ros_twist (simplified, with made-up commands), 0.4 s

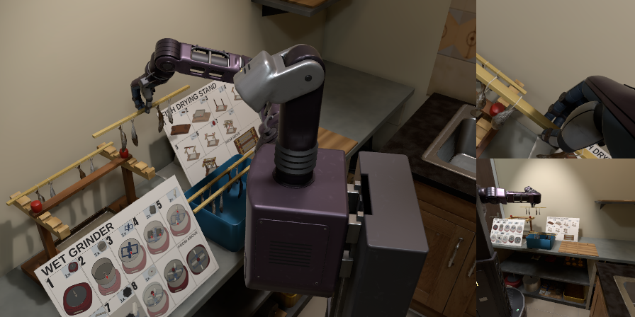R 457 -465 397, 0 2 -100, 85 -53 -1, 5, tips 12 30 105, 20 48 106, 5 48 105, -8 36 47, -18 35 43. Base. Camera 58 624 1079, 11 -79 -60, -99 -14 1

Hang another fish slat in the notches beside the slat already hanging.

twist: {linear: {x: 0.127, y: 0.091, z: 0.020}, angular: {x: 0.04, y: -0.01, z: 0.03}}
gripper: {position: 0.000}
thumb: {thumb_x: 0.000, thumb_y: 0.000, thumb_z: 0.000}
index: {index_x: 0.000, index_y: 0.000, index_z: 0.000}
middle: {middle_x: 0.000, middle_y: 0.000, middle_z: 0.000}
ring: {ring_x: 0.000, ring_y: 0.000, ring_z: 0.000}
little: {little_x: 0.000, little_y: 0.000, little_z: 0.000}
cmd_vel: {linear: {x: 0.000, y: 0.000}, angular: {z: 0.000}}
